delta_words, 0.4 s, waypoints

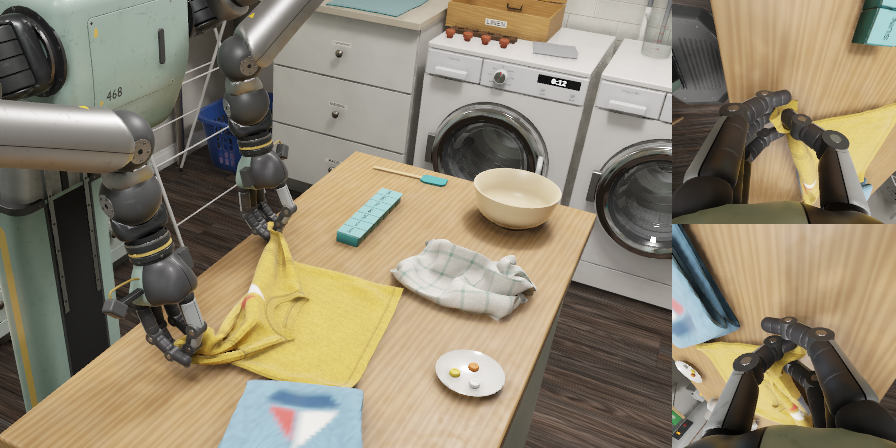R -164 665 785, 30 94 -15, -84 34 43, 0, tips 0 7 141, 23 -13 139, 0 20 152, -23 -14 139. L -71 669 1137, 23 97 -11, 86 -25 -44, 1, tips 0 5 143, 23 -2 144, 0 -13 148, -23 -4 145. Base. Camera 708, 3 50 87, 100 -6 0

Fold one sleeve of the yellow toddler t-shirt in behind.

R right 0 tipaway 2 tipleft 3t500484504i500520509m500483494r500522508 L down 2 away 1 tipaway 1 tipleft 2 open 9t500512502i500488502m500501499r500491502 B500500500
